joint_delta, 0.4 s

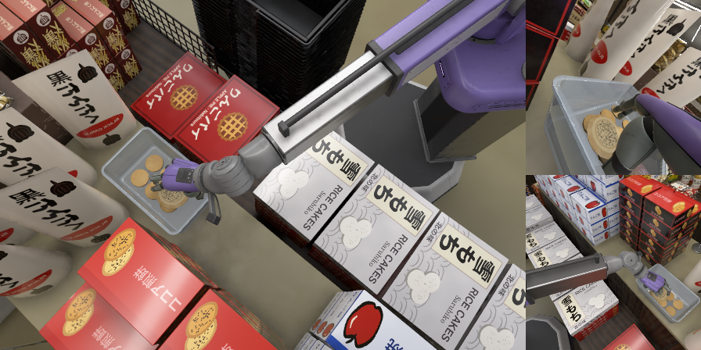R joints -30 82 246 136 53 -115, 820 335 37, 20 -6 -98, 94 -28 21, 93, tips 15 -6 122, 24 103 119, 6 101 123, -9 31 78, -18 33 69. Torso joints 590. Camera 635 603 960, -3 -30 -95, -100 9 0

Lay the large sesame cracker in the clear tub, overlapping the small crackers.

R496510494504510494501t500496500i500501500m500504500r500500499l500500500
